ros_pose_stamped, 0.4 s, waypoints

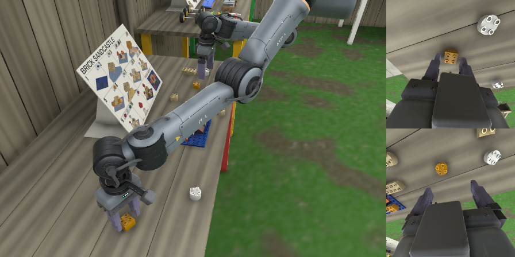R 390 38 80, 0 0 -100, 0 -100 0, 94. L 335 778 35, 0 -1 -100, -30 -95 1, 48. Base. Camera 16 1117 660, 29 -73 -62, -93 -37 0
right_pose: {position: {x: 0.3901, y: 0.0378, z: 0.0796}, orientation: {x: -1.000, y: 0.000, z: 0.000, w: 0.000}}
right_gripper: {position: 0.0940}
left_pose: {position: {x: 0.3353, y: 0.7776, z: 0.0353}, orientation: {x: 0.988, y: -0.154, z: -0.001, w: 0.003}}
left_gripper: {position: 0.0475}
base: {forward: 0.0000, left: 0.0000, turn_left: 0.000}

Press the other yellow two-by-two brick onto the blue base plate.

right_pose: {position: {x: 0.3901, y: 0.0377, z: 0.0795}, orientation: {x: -1.000, y: 0.000, z: 0.000, w: 0.000}}
left_pose: {position: {x: 0.3350, y: 0.7770, z: 0.0206}, orientation: {x: 0.988, y: -0.151, z: 0.002, w: 0.002}}
left_gripper: {position: 0.0075}
base: {forward: -0.0002, left: -0.0002, turn_left: 0.000}
